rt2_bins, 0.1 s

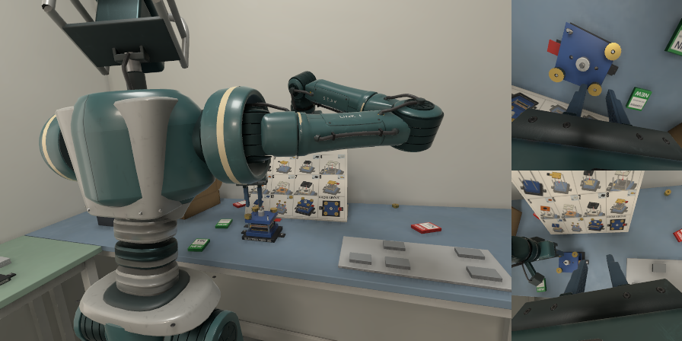R 421 -258 306, 46 11 -88, 21 -98 -1, 36. L 450 -59 105, -2 -1 -100, -18 98 0, 36. Base. Camera -408 -415 419, 91 36 -20, 35 -93 -8

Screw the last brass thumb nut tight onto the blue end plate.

0 128 128 128 128 128 128 172 128 131 138 125 127 136 171 128 128 128
